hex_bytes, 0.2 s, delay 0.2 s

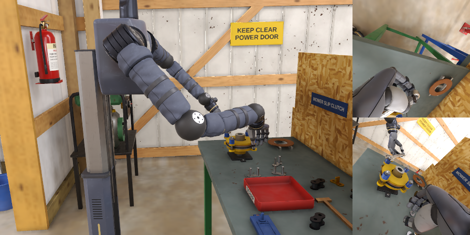R 318 429 1229, 8 98 19, 36 -21 91, 18, tips 15 30 125, 21 63 125, 4 63 126, -12 64 122, -27 66 109. L 317 445 1626, 88 13 -45, 12 -99 -6, 0, tips 16 -39 123, 20 -51 124, 4 -54 126, -13 -52 122, -28 -69 109. Base. Camera 553, -1 24 97, 100 3 0

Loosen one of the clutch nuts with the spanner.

801803804800800800D148008008008008008008008008008008008008008008007CF7D16D77F89A67D9FFF8008008008008008008008008008008008008008008007FE800803
